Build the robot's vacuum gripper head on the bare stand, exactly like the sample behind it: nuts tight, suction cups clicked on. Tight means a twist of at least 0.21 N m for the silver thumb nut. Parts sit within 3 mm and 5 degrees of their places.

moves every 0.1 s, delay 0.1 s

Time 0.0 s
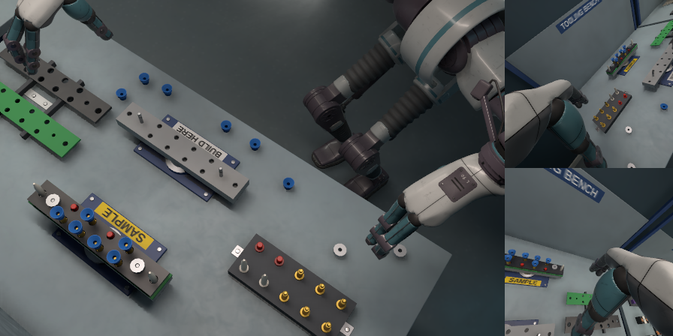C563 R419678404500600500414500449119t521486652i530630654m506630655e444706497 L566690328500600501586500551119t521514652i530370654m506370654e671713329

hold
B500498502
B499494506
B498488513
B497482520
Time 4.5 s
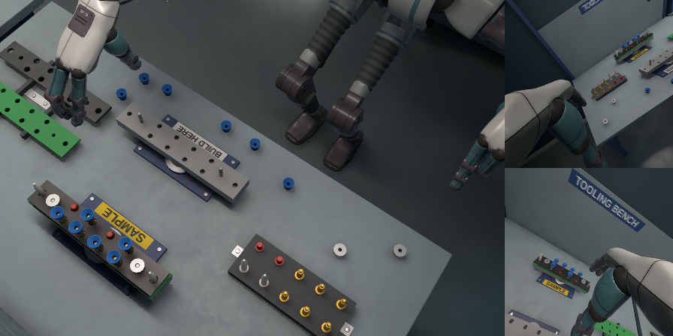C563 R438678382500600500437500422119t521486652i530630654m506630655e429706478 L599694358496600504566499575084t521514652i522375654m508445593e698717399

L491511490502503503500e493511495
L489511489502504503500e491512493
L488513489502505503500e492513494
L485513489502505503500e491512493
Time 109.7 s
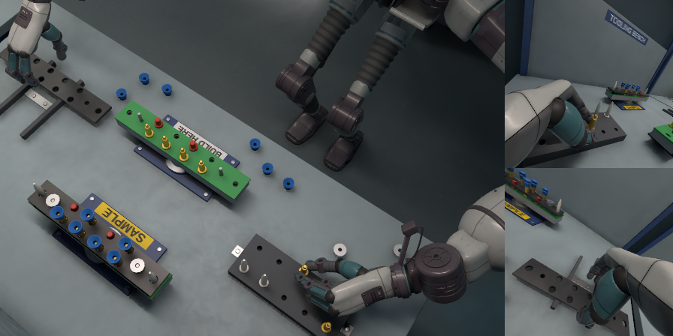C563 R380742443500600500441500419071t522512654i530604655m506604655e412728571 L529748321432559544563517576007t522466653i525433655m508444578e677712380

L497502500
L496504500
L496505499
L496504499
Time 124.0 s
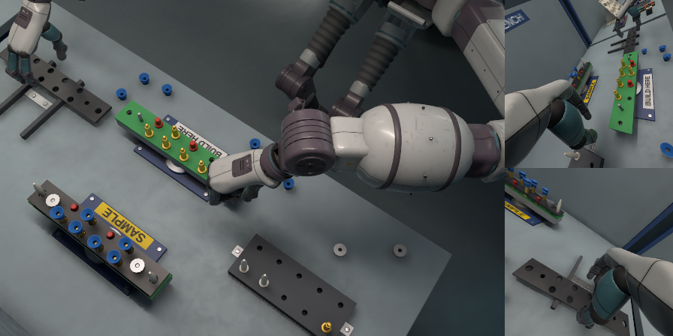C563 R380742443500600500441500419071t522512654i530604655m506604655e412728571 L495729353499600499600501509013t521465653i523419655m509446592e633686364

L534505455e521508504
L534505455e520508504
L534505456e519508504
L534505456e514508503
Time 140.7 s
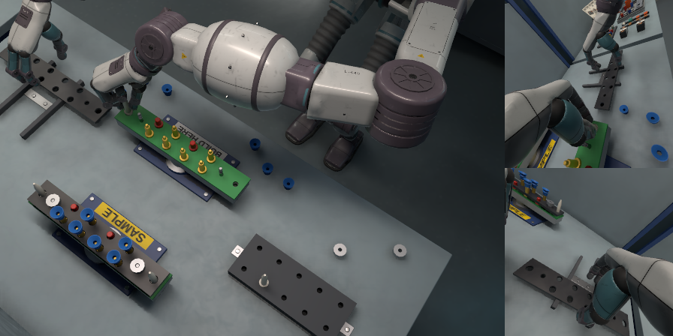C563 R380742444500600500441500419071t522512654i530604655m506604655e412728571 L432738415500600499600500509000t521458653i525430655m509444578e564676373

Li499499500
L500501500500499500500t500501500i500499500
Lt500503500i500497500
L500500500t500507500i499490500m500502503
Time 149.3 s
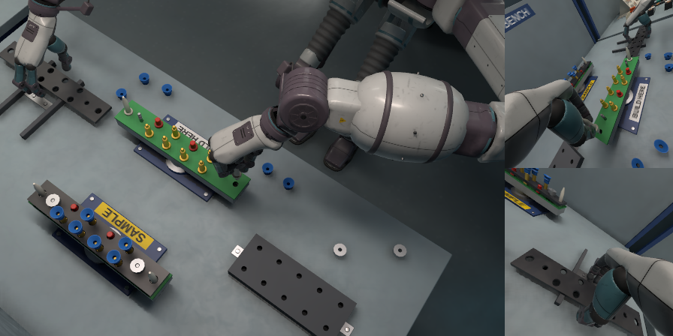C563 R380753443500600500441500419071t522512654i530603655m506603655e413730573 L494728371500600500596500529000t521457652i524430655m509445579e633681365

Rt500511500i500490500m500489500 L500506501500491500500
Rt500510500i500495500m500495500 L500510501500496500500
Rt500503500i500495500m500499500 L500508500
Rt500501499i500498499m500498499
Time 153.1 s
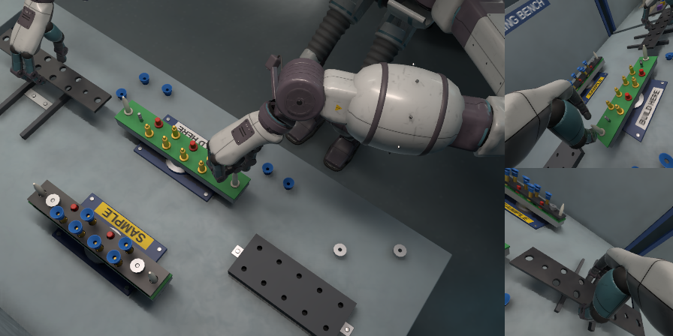C563 R383737441500600500441500419051t521521653i530592654m505592655e411727567 L494726370500600499591501542012t521465654i523419655m509446592e632679365

R533460478t501516498i500491499m500494499e494487466 L534503481500498500500t500508500i499492500
R541474473 L542515477500498500500
R546485471 L544519475501498500500
R549495469 L543522476501498500500e542519511
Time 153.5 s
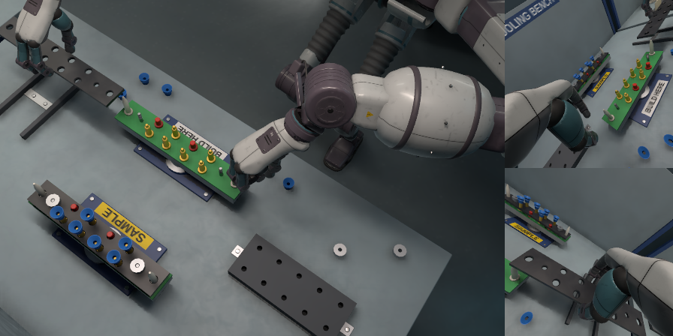C563 R396722432500600500441500419051t522521653i530592655m506593655e409723554 L506725362500600499589501545022t521471654i522412655m509446593e645682368

R548498469 L542521476500498500500e541514514
R548499469t501514498 L543521476500498500500
R548499470 L544522476501498499500
R549498469e505498457 L543521476501498499500
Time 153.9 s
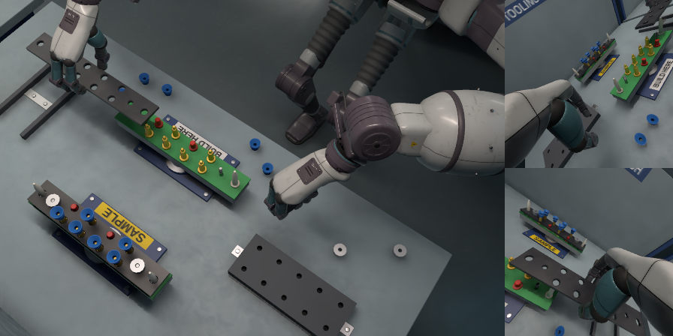C563 R417721420500600500441500419051t522521653i530592655m506593655e409724537 L524734352499600500588501548024t521473653i522411655m509446593e662690373

R549499469e507497456 L542522476500498500500
R549498470t501513498i500492499e509497455 L540520478500498500500
R548499470e511498454 L536518481500498500500
R547498470e510488458 L526513486
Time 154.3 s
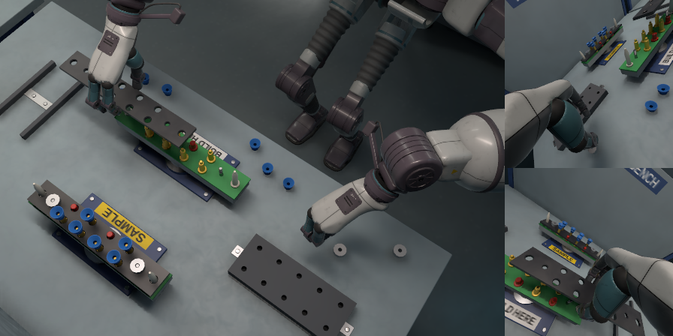C563 R437721407500600500442500419051t522521653i530592655m506593655e412724519 L542743342500600500587500550024t521473653i522411655m509446593e677696380

R545500471e509481463 L516508491500499500500
R540501475e509485468 L507503496
R533504480e508487475
R522508487e503487489
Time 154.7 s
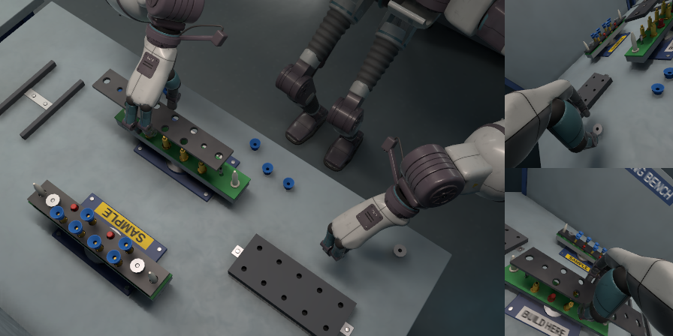C563 R456721395500600501441500419051t522521653i530592655m506592655e416718503 L550747338499600500586500551024t521473653i522411655m509446593e682699384

R511510494e501492497 L500499501
R504507499e499499502
hold
L500500500
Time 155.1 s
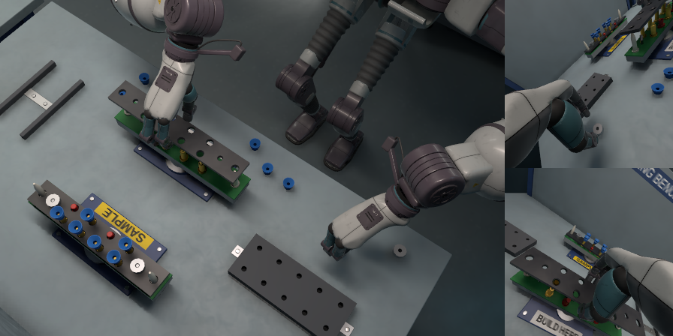C563 R462725391500600501441500419051t522521653i530592655m506592655e417715500 L550746338500600500586500551024t521473653i522411655m509446593e682699384

hold
hold
R499501499500500499500 L499505499
R498505499499500498500 L497512498
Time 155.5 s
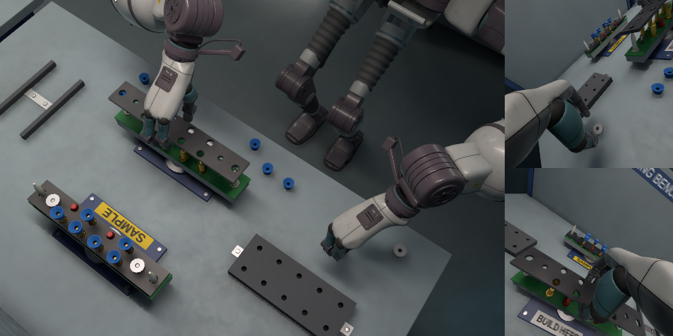C563 R462725391500600500442500419051t522521653i530592655m506592655e417715500 L550747338500600500586500551024t521473653i522411655m509446593e682699384

R498511499 L497521498500500499500
R499516500 L498527499
R500518500 L500523500
R501518500 L501516500t500496500i500501500
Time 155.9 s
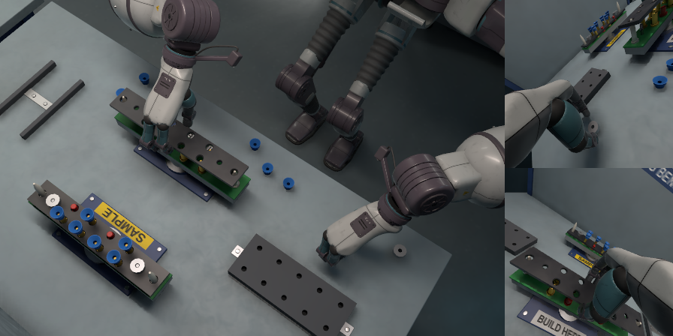C563 R461730390502600499442501419051t522521653i530592655m506592655e417718501 L549756337501600501586499551024t521473653i522411655m509446593e681700383

R501518501 L501507500t500493500i500505500
R500518501 Lt500490500i501508500
R500515500 Lt500494500i501511500
R500510500 Lt500495500i501507500
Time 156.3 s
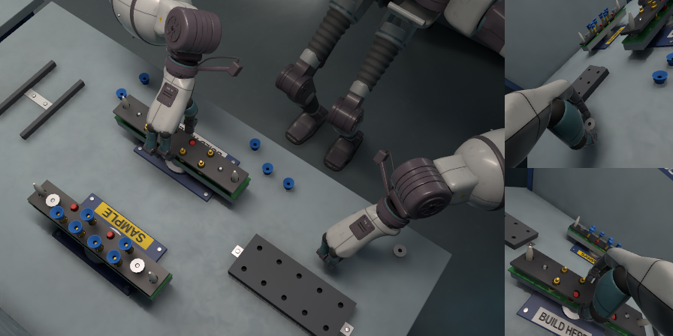C563 R462738391502600499441501419051t522521653i530592655m506592655e417723503 L549758337500600500586500551014t521465654i523416655m509446593e681701383

R500504500 Lt500495500i500505500
R500501500t500509499i499494499m500496499 Lt500498499
R500500500500501500500t500503500i500498500m500499500 Lt501493498i501509498m500500497
Rt500499500i500501500m500501500 Lt501488496i502515496m500501496
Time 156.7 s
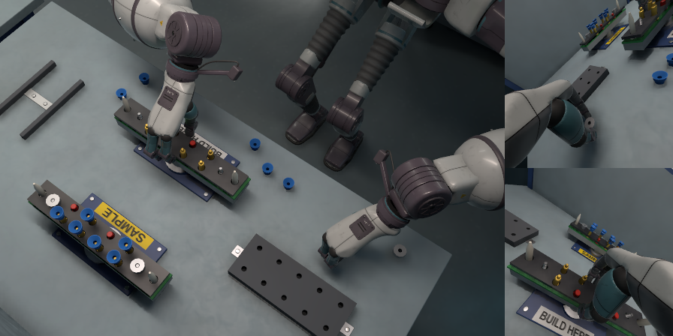C563 R462740391502600499441500419052t522520653i530592655m506592655e417725504 L549758337500600500586500551010t521463654i523419655m509446593e681701383

Lt502486496i503516495
Rt500499500i500501500m500501500 Lt502485496i503516495m500500496
R501500500500499500500i500501500m500501500 Lt501485496m500500496
Rt500497500i500503500m500503500 Lm500500496
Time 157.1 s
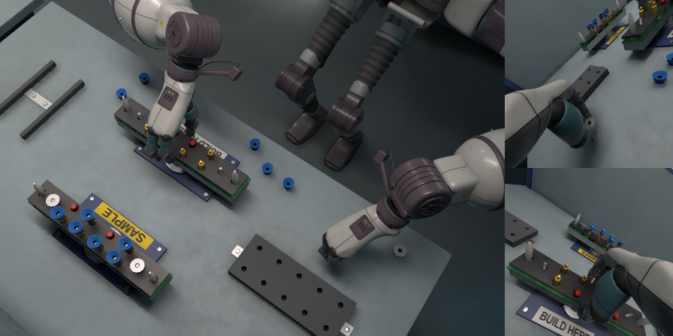C563 R462740391502600499441500419055t522519654i530594655m506594655e417725504 L549758337500600500586500552008t522462653i524421655m509446588e681701383

Rt500494500i500508500m500507500 Lm500500496
Rt500493500i500510500m500509500
Rt500496500i500507500 Lm500500496
hold
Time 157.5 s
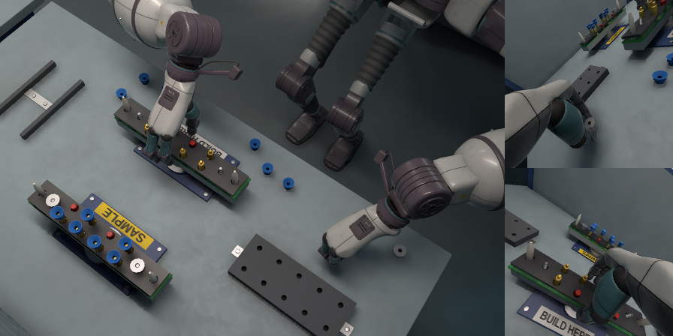C563 R462740391502600499442500419069t522513654i530602655m506602655e417725504 L549758337500600500586500552008t521462653i524421655m509446583e681701383

R499497499e499493500 L500498501t502485496m500499497
R500490499e500491497 L498492502
R498479501e499487498 L492483505500498500500
R495468504500499500500 L484476511500494500500m500499498
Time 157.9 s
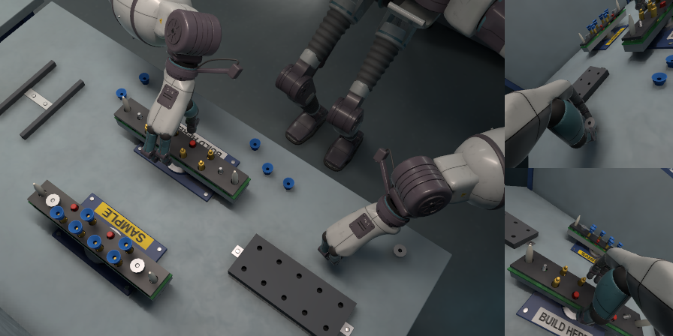C563 R462738390502600499442500419071t522512654i530604655m506604655e417723503 L548756338500600500586500552009t521462653i524421655m509445580e681701383

R486465511500497500500 L474472517499492500500
R475471519500495500500 L466471523499490500500e472483484
R464481526500493500500i500499500 L461473526500488500500e467479482
R458486531500492500500 L459473527500488500500
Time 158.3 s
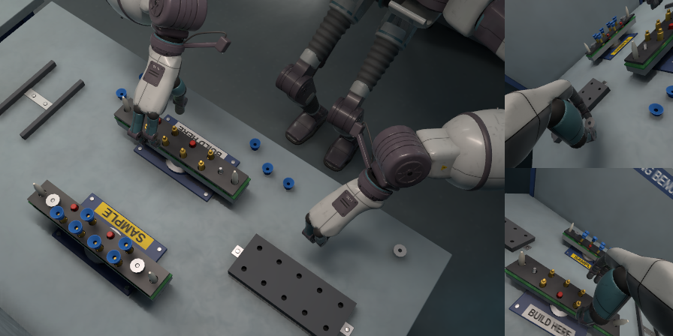C563 R455725396501600499446500416071t522512654i530604655m506604655e415717508 L537745345500600500578500562009t521462653i524421655m509445578e674697378

R456490534501491500500e488499549 L459474527500488500500
R456488533500491500500e490496552 L459472526499488500500
R457489533500491500500 L460472527499488500500
R456489534500491500500 L460473527500488500500
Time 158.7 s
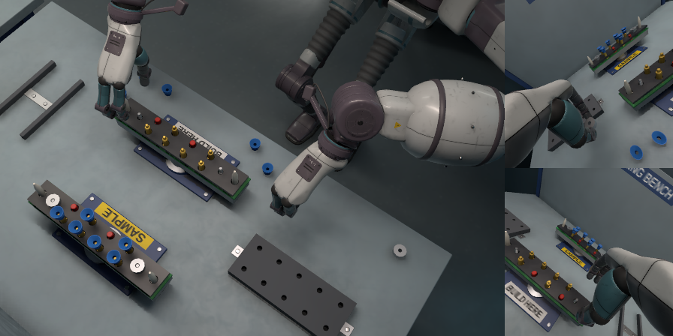C563 R436720410501600500457500410071t522512654i530603655m506604655e410716527 L520734356500600500566500575009t521462653i524421655m509445578e656687371

R455489534500490500500 L459473527500488500500e446471490
R455489533500490500500 L459475528500488500500e442468494
R456489533500491500500 L458478529499487500500
R457490534500491500500 L457485529499487500500
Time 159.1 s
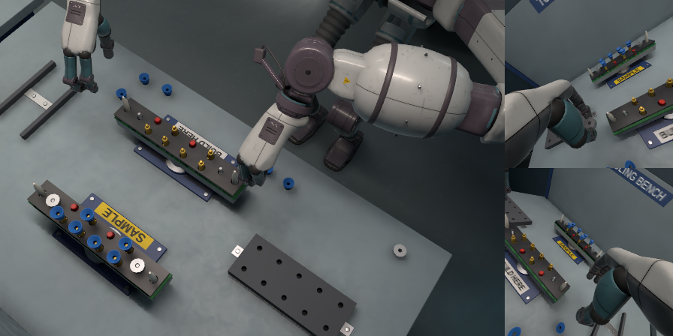C563 R418715424500600500471500404071t522512654i530603655m506604655e408715546 L503723368500600500552500586009t521462653i524421655m509445578e634676366

R457490532500491500500 L456493529500487500500e434479502
R459490530500492500500e502494526 L455499530500486500500e432480506
R467492524501493500500e502494519 L454503531500486500500e431484509
R477493517500496500500 L454505531499486500500e431487512
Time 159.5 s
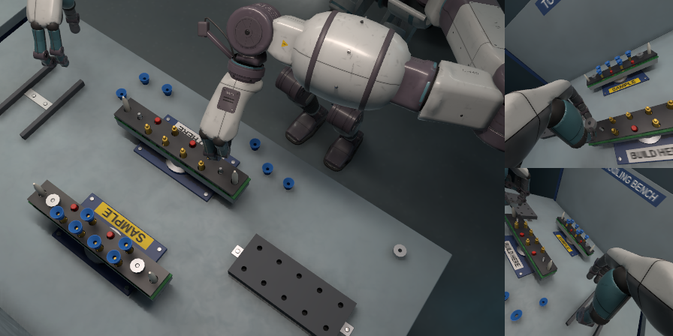C563 R401711437500600500483500401071t522512654i530603655m506604655e409714559 L485721380500600501533500594009t521462653i524421655m509445578e607667367

R488497509500498500500 L455505530499486500500e431490516
R495499504 L455505530500487500500e433493519
L455505530500487500500e435496522
L455505530499486500500e435498526
